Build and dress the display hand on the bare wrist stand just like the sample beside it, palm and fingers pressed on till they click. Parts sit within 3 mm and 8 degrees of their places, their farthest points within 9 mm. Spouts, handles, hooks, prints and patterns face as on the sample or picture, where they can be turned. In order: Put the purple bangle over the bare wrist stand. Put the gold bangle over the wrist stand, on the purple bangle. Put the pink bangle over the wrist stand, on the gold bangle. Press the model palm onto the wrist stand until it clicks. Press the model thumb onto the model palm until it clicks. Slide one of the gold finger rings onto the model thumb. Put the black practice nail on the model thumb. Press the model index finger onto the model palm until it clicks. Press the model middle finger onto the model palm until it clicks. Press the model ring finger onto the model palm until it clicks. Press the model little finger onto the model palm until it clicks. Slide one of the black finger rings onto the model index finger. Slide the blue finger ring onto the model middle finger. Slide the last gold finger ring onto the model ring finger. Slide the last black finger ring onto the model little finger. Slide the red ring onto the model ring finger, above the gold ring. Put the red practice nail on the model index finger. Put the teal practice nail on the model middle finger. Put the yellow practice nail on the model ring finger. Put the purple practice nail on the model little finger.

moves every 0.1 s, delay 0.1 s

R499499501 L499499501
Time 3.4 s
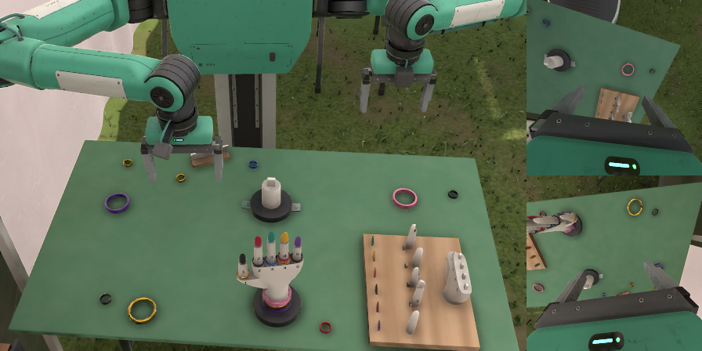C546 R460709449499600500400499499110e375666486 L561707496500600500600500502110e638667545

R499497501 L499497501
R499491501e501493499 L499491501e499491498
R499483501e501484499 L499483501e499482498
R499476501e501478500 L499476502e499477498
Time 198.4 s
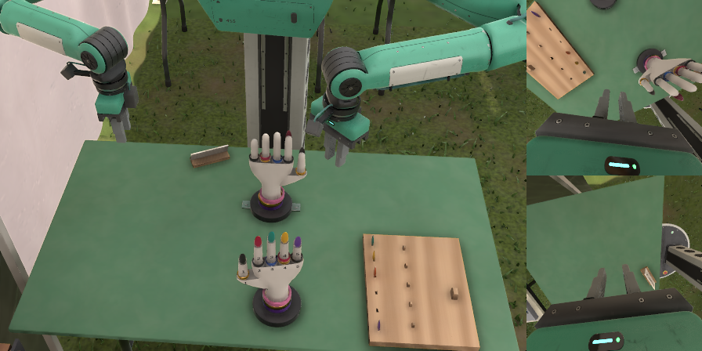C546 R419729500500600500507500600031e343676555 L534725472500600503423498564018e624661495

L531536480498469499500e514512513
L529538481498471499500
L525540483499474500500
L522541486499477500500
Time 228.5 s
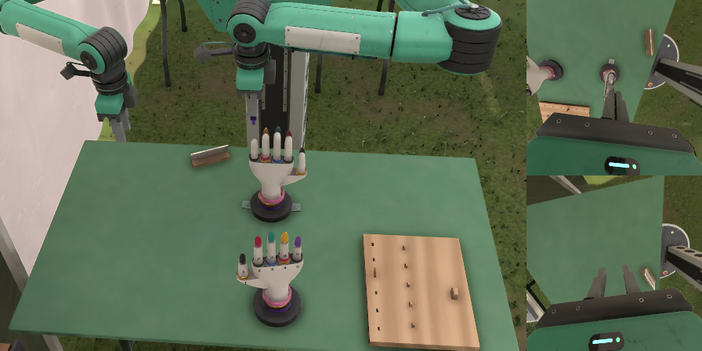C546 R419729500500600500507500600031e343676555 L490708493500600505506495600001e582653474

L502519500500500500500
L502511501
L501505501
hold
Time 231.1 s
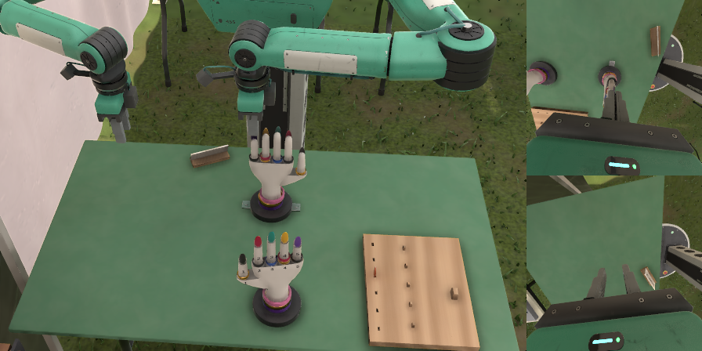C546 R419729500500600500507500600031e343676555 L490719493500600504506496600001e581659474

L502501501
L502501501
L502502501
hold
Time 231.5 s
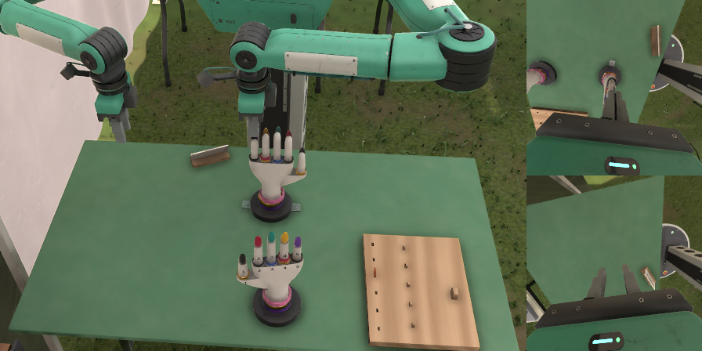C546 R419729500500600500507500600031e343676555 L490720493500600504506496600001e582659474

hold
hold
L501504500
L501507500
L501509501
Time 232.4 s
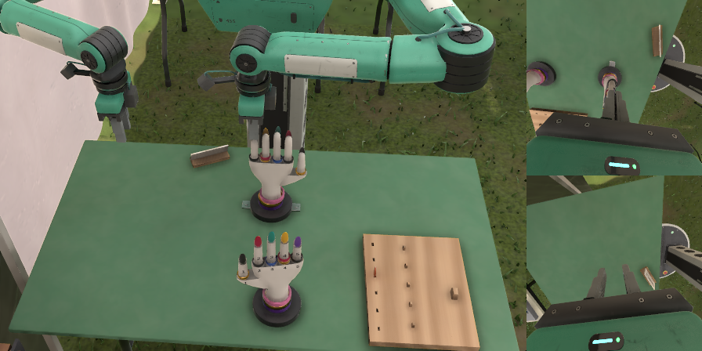C546 R419729500500600500507500600031e343676555 L490721493500600504506496600001e581660474

L501505500
L501501500500500500512
L501500501500500500500
hold
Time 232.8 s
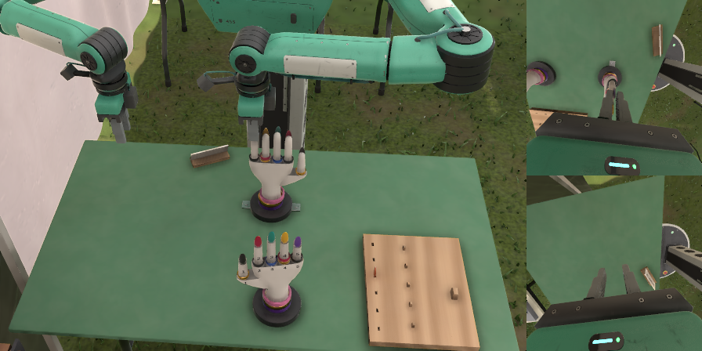C546 R419729500500600500507500600031e343676555 L490722492501600504506496600013e581660474

hold
L501497501
L501489501e501491500
L501481500
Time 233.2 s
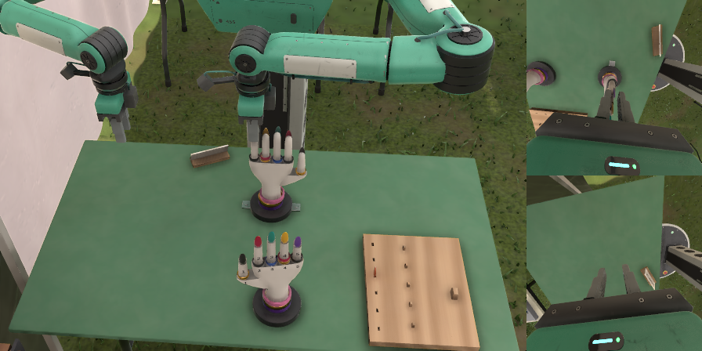C546 R419729500500600500507500600031e343675555 L490720493501600504506496600013e581659474

L501475500
L501474502
L503475507
L507478514
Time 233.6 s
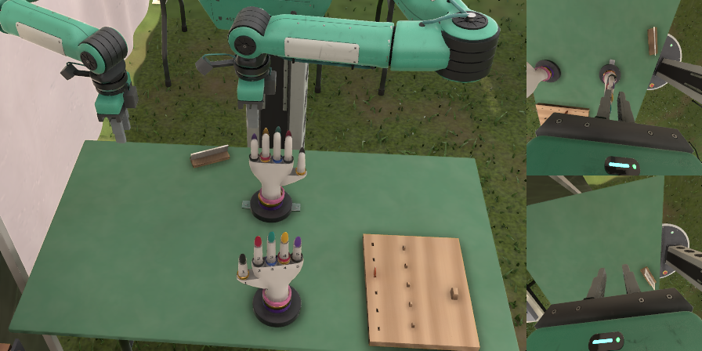C546 R419729500500600500507500600031e343675555 L491709493500600504506496600013e582653474

L512478525499500500500
L515477535498500500540
L517478540499500500540
L517480540499500500538e506483504
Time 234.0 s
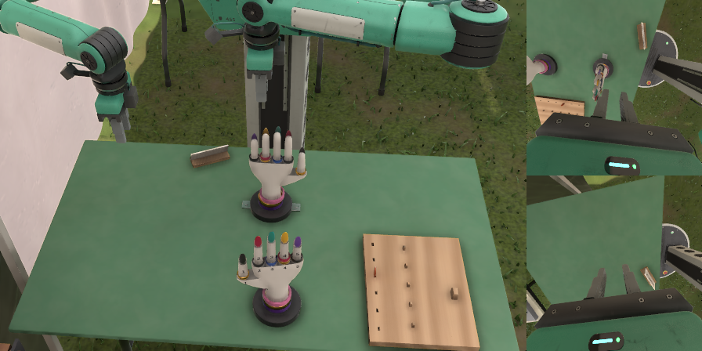C546 R419729500500600500507500600031e343675555 L497700507500600502506498600043e584646475

L516485536499500500500e504484504
L514490530499500500500e502489503
L510496521e501495501
L506502514
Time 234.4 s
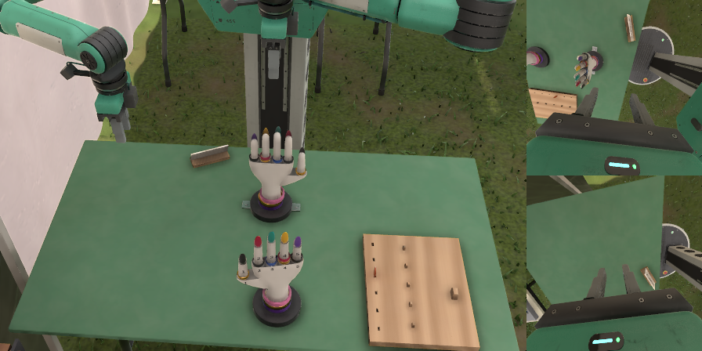C546 R419729500500600500507500600031e343676555 L503696519500600500506500600060e585641477

L503503508
L501503503
hold
hold
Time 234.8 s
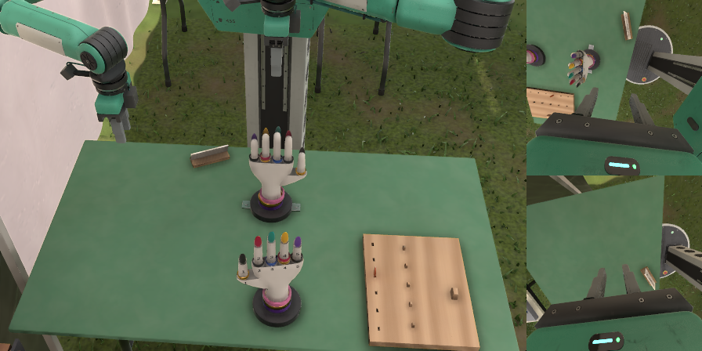C546 R419729500500600500507500600031e343676555 L503697521500600500506500600060e584641476

hold
hold
hold
hold
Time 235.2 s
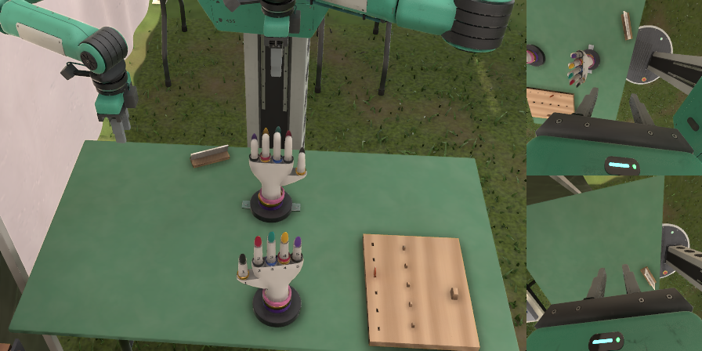C546 R419729500500600500507500600031e343676555 L503697521500600500506500600060e584641476

hold
hold
hold
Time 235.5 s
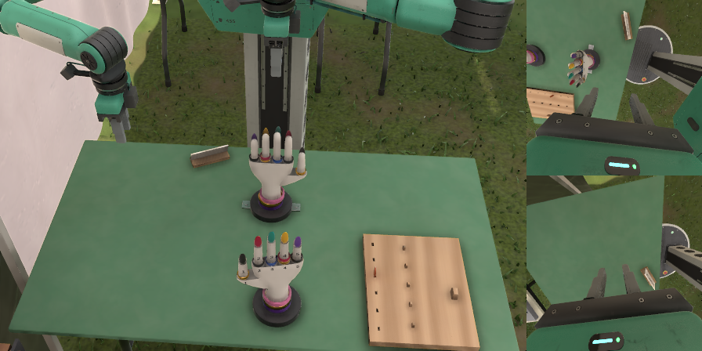C546 R419729500500600500507500600031e343676555 L503697521500600500506500600060e584641476

hold
hold
hold
hold
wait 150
done
